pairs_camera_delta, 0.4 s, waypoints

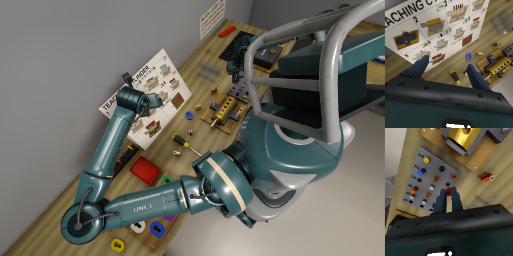R 235 -261 945, 6 46 89, -98 18 -3, 12. L -171 -87 673, -4 -6 100, 98 -20 2, 90. Base. Camera 823, -7 -46 -88

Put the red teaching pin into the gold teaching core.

R: position x=-38 y=+68 z=-55 rotation rx=+0.0 ry=-0.2 rz=-0.5 grip=-12 | L: position x=+0 y=+0 z=+0
